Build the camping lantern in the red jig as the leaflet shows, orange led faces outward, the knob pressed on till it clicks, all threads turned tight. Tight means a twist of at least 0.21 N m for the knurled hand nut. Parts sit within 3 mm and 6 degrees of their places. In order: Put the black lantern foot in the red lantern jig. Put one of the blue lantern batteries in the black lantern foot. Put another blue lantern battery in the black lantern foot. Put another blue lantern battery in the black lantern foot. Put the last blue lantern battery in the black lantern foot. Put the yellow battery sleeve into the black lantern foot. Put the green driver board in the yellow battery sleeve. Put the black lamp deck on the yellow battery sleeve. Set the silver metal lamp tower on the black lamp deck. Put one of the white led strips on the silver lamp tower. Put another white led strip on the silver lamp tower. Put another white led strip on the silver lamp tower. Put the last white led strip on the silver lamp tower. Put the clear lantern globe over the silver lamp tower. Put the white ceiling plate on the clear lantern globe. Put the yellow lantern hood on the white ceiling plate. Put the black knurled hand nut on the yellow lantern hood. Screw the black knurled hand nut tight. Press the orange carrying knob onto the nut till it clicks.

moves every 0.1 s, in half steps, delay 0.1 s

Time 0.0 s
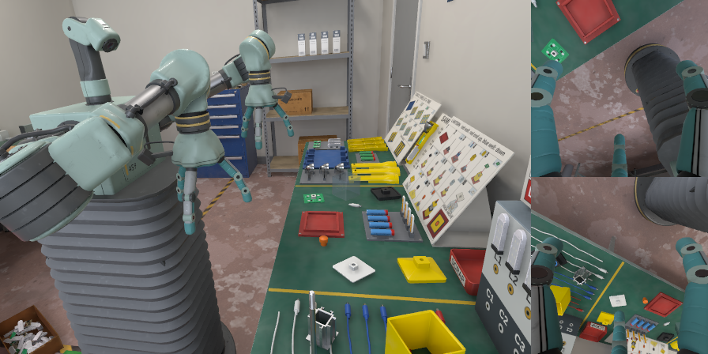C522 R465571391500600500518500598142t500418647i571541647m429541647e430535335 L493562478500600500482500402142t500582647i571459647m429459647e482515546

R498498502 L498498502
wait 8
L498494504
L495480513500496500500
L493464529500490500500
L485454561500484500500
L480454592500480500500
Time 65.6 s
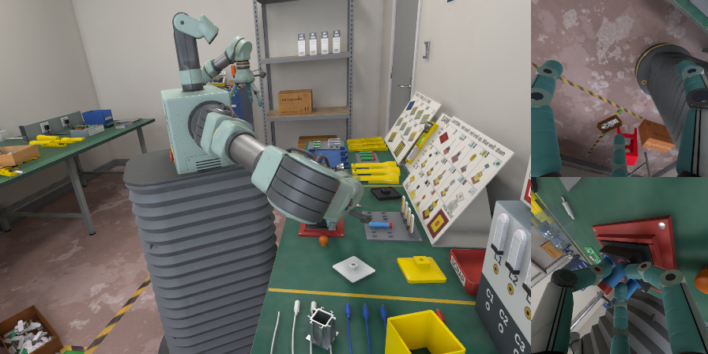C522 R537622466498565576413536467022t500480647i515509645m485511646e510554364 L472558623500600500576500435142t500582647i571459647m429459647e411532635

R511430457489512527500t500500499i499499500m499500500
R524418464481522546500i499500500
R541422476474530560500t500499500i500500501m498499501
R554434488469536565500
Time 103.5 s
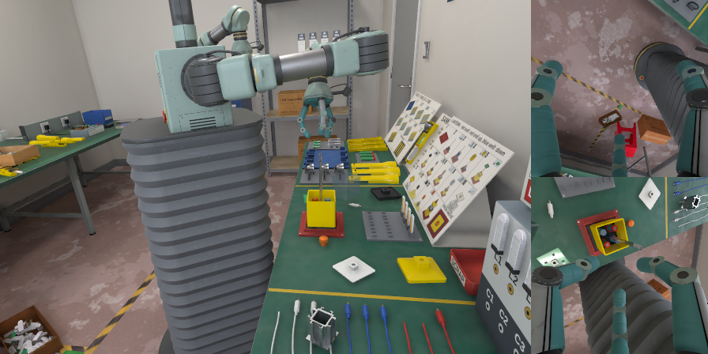C522 R534565492493591458420470448053t500463647i529517647m472516647e557510450 L472529624500600500576500435142t500582647i571459647m429459647e411503635

R500540560486582458500t500511500i495497500m505497500e490522579
R497544562487582456500t500502500i496498499m504498499e488528575
R497546562487582456500t500503498i491495497m509495497e484530579
R497550562487580456500t500501499i498499499m502499499e482534577
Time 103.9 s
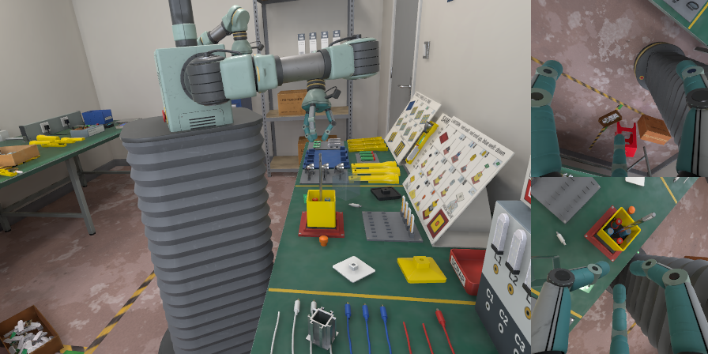C522 R534571502493588454401488493030t500477647i520512647m480511647e555514463 L472529623500600500576500435142t500582647i571459647m429459647e411503635

R500558560487580456500t500506499i496498499m504498499e478538576
R500562560487580454500t500498501i502501501m498501501e474544578
R500566558487580452500t500501500i497498499m503498499e470544575
R498574556487580452500t500499501i503502501m497502501e466554575
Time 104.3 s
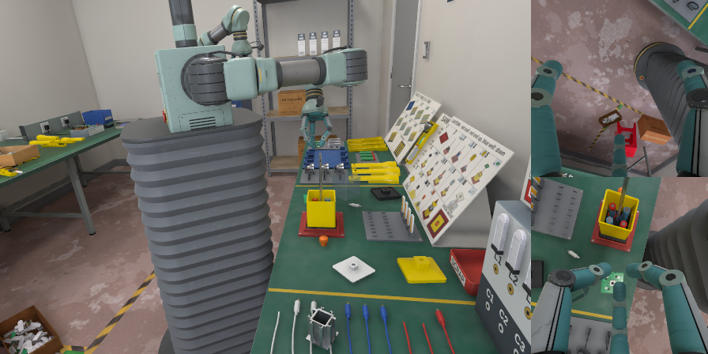C522 R534581514492586450412518543021t500480645i515509645m485509645e552520475 L472529624500600500576500435142t500582647i571459647m429459647e411503635

R498582554487578450500e462552570
R499594550487578450500e456566574
R499602546487576450500m498501501e451572567
R498610536487572452500
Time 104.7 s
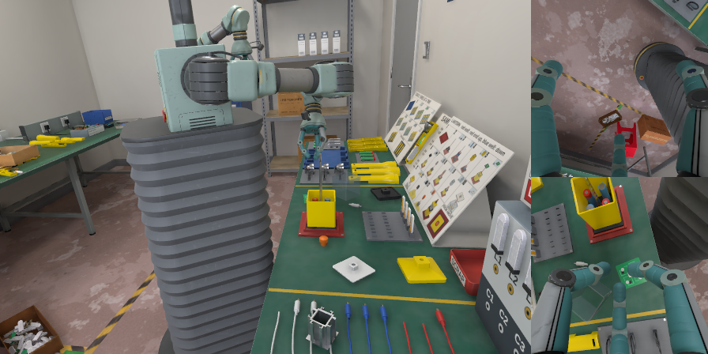C522 R534595524492584446448543574025t500479646i518510646m483510646e546529487 L472529623500600500576500435142t500582647i571459647m429459647e411503635

R497614526489564457500e444580554
R499600514491546467500e451566541
R499576506496528479500
R500542500
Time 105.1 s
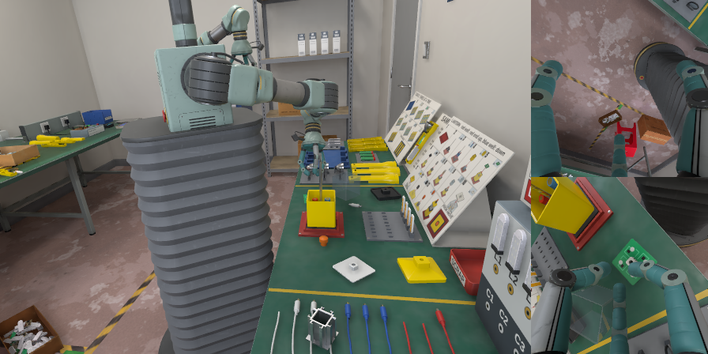C522 R534614529492582443491557582026t500479646i518511646m482511647e537541496 L472529624500600500576500435142t500582647i571459647m429459647e411503635

R498518498502504496500
hold
hold
hold
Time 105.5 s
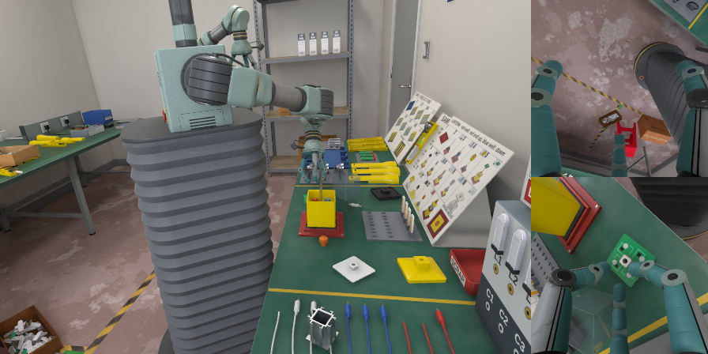C522 R534619530492582443498557582026t500479646i518511646m482511647e535545497 L472529623500600500576500435142t500582647i571459647m429459647e411503635

R497514490
R496532479500502500500
R494548465
R494550457
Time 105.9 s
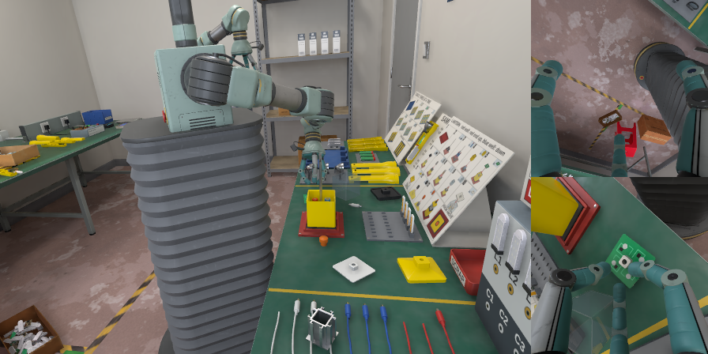C522 R534621529492582443498557582026t500479646i518511646m482511647e535547497 L472529624500600500576500435142t500582647i571459647m429459647e411503635

R494546461
R495538473
R496522485
hold
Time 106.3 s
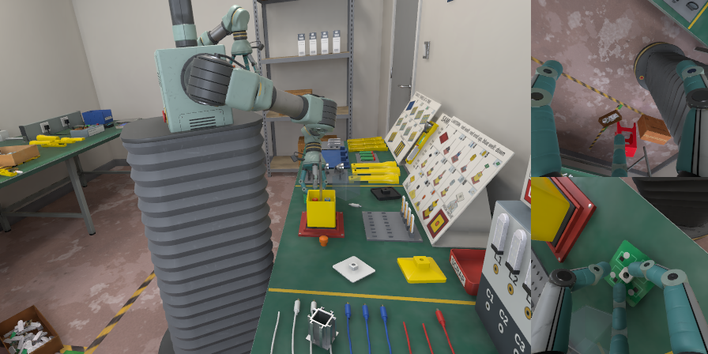C522 R533630523491582443499557582026t500479646i518511646m482511647e535552492 L472528623500600500576500435142t500582647i571459647m429459647e411503635

hold
R498500498m499502501
Rt500505501i497498501m504499501
Rt500505501
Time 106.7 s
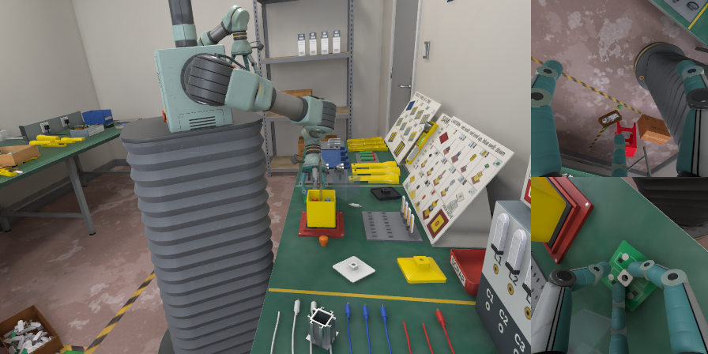C522 R533631523491582443499557582025t500479646i518511646m483509646e535553492 L472529624500600500576500435142t500582647i571459647m429459647e411503635

Rt500505500i496498500
R498498496t500502499i498499499m502501500
Rt500504497i494497496m505499497
Rt500505497i492496496m508497496
